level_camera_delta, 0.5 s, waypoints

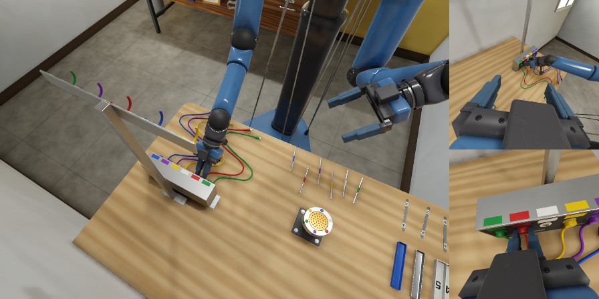R -112 768 318, -34 71 -62, -88 0 48, 18. L 269 437 322, -86 50 -8, -9 0 100, 94. Base. Camera 831, -3 87 49, 100 3 0

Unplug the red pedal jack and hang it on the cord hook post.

R527480549500501500482 L501500501 B500500500
